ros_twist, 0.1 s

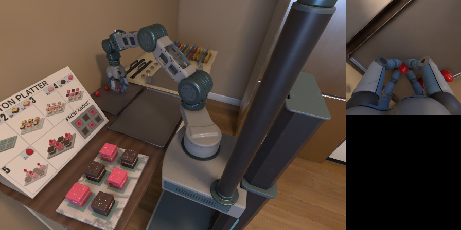R 621 -265 25, 0 0 -100, 99 17 0, 23, tips 0 -20 158, 20 0 158, 0 22 158, -22 0 158. Base. Camera 19 500 645, 24 -72 -66, -93 -36 5

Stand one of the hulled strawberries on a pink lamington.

twist: {linear: {x: 0.000, y: 0.000, z: 0.015}, angular: {x: 0.00, y: 0.00, z: 0.00}}
gripper: {position: 0.007}
thumb: {thumb_x: 0.000, thumb_y: 0.000, thumb_z: 0.000}
index: {index_x: 0.011, index_y: 0.000, index_z: 0.007}
middle: {middle_x: 0.000, middle_y: 0.011, middle_z: 0.006}
ring: {ring_x: -0.012, ring_y: 0.000, ring_z: 0.007}
cmd_vel: {linear: {x: 0.000, y: 0.000}, angular: {z: 0.00}}
